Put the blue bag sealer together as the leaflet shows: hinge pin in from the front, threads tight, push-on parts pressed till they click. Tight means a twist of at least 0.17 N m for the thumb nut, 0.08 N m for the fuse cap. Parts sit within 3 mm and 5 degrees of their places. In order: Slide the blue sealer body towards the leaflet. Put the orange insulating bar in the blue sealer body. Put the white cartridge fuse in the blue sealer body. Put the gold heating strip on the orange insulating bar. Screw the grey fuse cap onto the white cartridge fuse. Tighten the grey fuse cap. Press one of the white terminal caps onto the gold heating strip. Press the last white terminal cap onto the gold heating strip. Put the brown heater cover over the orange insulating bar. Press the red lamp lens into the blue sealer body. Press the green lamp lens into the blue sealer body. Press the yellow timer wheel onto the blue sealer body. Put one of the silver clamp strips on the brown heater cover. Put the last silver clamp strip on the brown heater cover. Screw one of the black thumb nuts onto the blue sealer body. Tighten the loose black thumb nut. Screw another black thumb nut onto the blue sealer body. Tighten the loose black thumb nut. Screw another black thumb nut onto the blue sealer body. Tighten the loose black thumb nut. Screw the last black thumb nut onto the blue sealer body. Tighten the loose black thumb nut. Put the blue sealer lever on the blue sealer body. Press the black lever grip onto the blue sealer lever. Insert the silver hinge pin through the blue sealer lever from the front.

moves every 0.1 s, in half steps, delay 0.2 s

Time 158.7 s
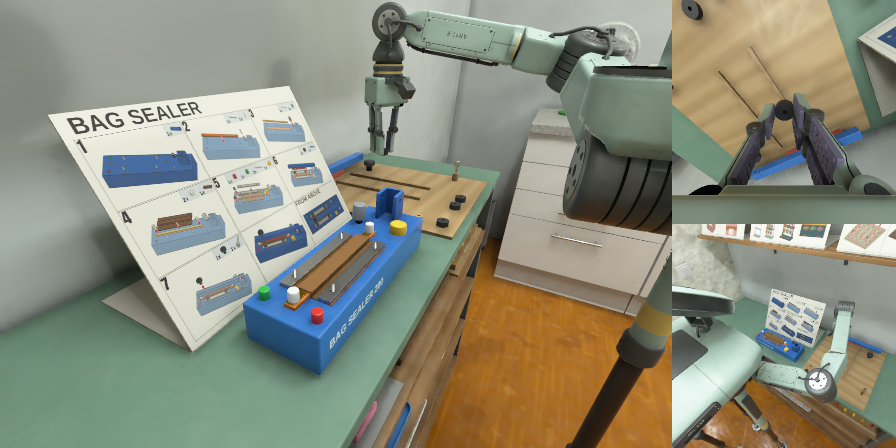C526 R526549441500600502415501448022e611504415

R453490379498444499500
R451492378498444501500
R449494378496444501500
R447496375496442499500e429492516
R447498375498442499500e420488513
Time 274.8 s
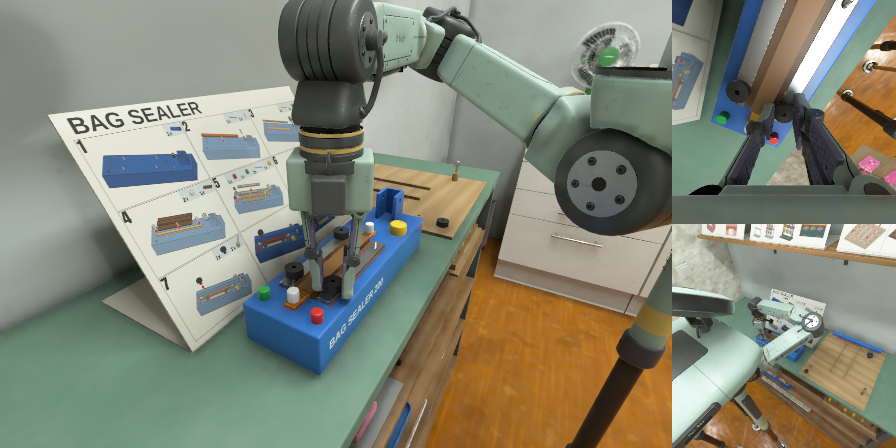C526 R498561333501600500600499493022e543499411

R496500501498504499508
hold
R500502500
R500502500500476500500
R500502500500430500500
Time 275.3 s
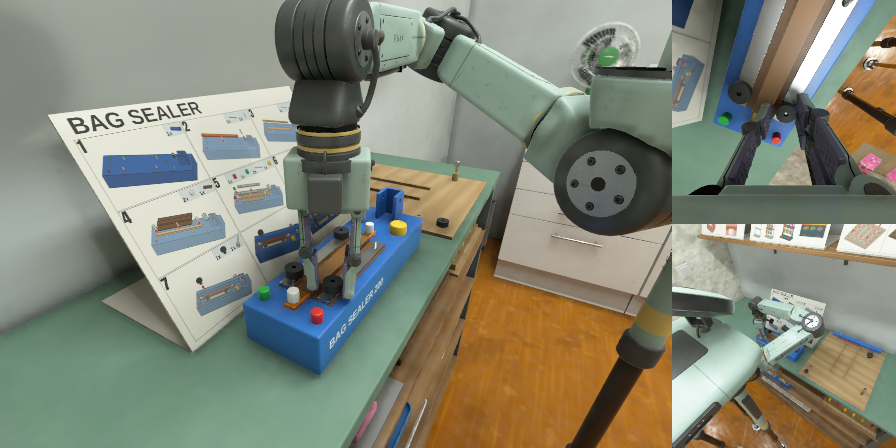C526 R498561333501600499600499491030e543499411

R501502498500396500500
R499502498500384500500e474554505
R501502498500382500500
R501502498500384500500
R502502499500386500500e488524499
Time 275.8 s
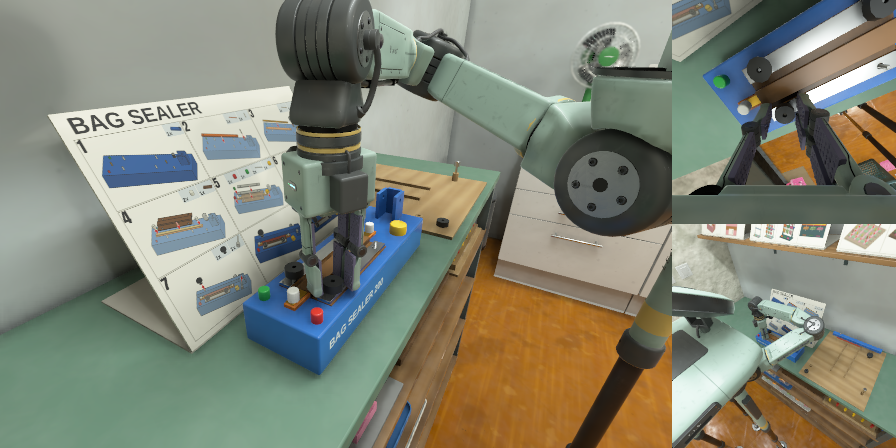C526 R497561333501600500572499569030e538510413

R501502498502384501500e492512500
R501502498502386501500e500494500
R501502498500384500500e500502500
R500500500500408500469
R500500500498456499500
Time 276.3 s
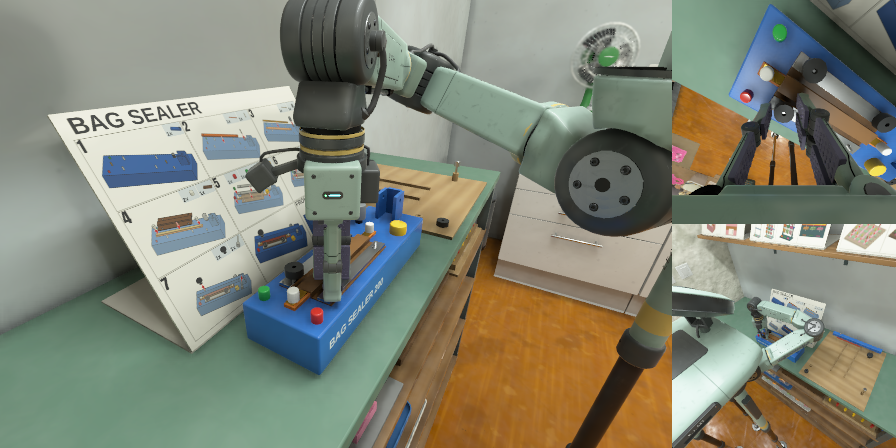C526 R498561332500600501477498597030e537512412

hold
R499500502500500500500
hold
hold
hold
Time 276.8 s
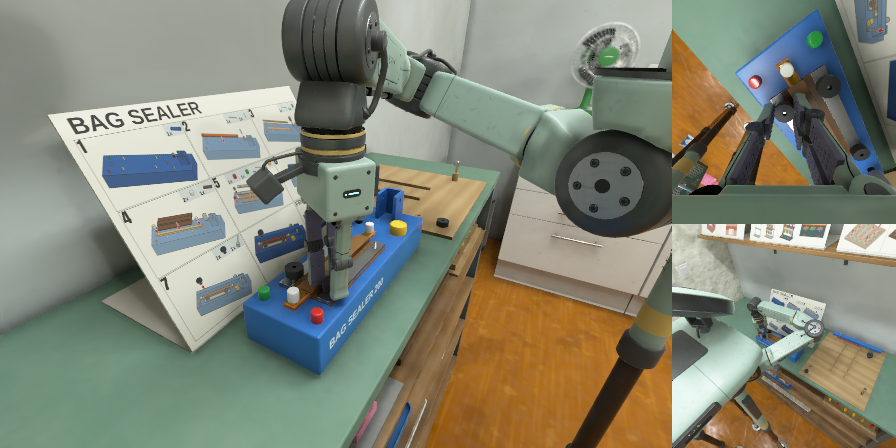C526 R498561332500600501458499591023e536515413

hold
R498500501500522500500
R498500501500560500500
R498500501502590501500
R497500503502602501500
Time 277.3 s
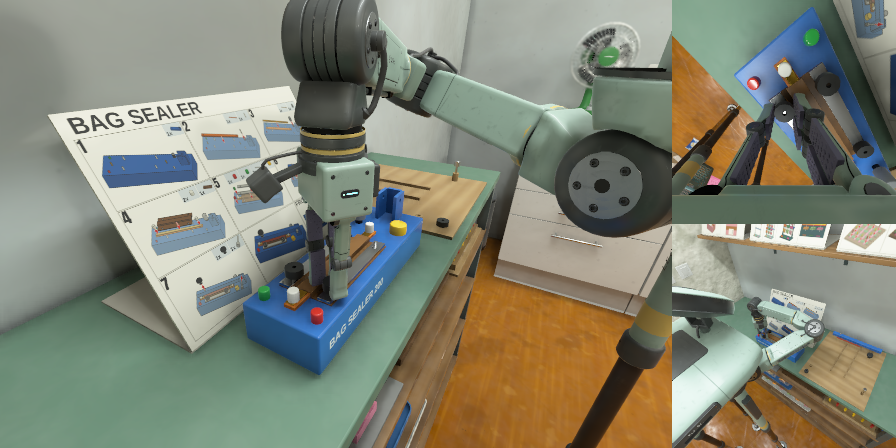C526 R498561332500600500474500597023e537512413

R498500501500602500500
R498500501500606500500e516458494
R499500502500604500500
R500500500500602500500e505488497
R500500500500602500500e503492497
